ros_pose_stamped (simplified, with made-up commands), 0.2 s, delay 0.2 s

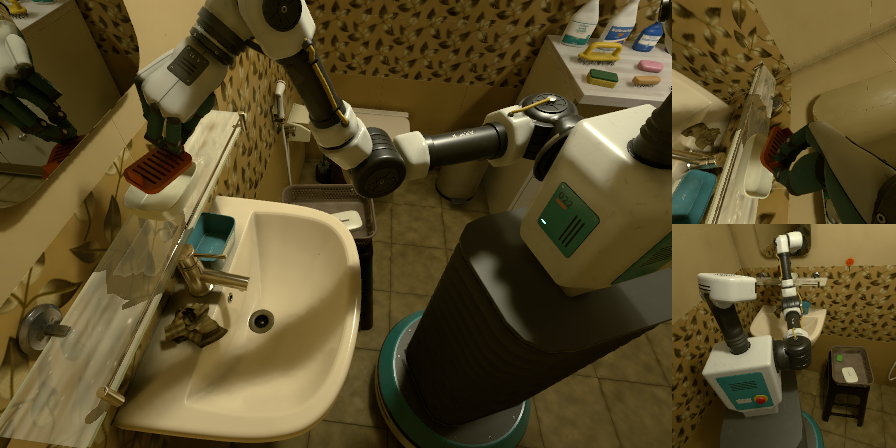R 674 -202 1241, 40 -23 -89, 66 75 11, 0, tips 15 38 124, 24 52 125, 6 53 124, -10 43 56, -22 42 51. Base. Camera 575 257 1566, -20 -60 -77, -96 28 3
pose: {position: {x: 0.6738, y: -0.2018, z: 1.2411}, orientation: {x: 0.355, y: 0.904, z: -0.034, w: 0.237}}
gripper: {position: 0.0000}
thumb: {thumb_x: 0.0151, thumb_y: 0.0377, thumb_z: 0.1237}
index: {index_x: 0.0241, index_y: 0.0524, index_z: 0.1247}
middle: {middle_x: 0.0063, middle_y: 0.0527, middle_z: 0.1241}
ring: {ring_x: -0.0100, ring_y: 0.0432, ring_z: 0.0558}
little: {little_x: -0.0217, little_y: 0.0415, little_z: 0.0510}
base: {forward: 0.0000, left: 0.0000, turn_left: 0.000}

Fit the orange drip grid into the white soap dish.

pose: {position: {x: 0.6694, y: -0.2075, z: 1.2424}, orientation: {x: 0.356, y: 0.903, z: -0.032, w: 0.237}}
gripper: {position: 0.0006}
thumb: {thumb_x: 0.0153, thumb_y: 0.0463, thumb_z: 0.1208}
index: {index_x: 0.0231, index_y: 0.0485, index_z: 0.1232}
middle: {middle_x: 0.0058, middle_y: 0.0477, middle_z: 0.1213}
ring: {ring_x: -0.0101, ring_y: 0.0435, ring_z: 0.0555}
little: {little_x: -0.0210, little_y: 0.0407, little_z: 0.0518}
base: {forward: 0.0035, left: 0.0042, turn_left: -0.011}
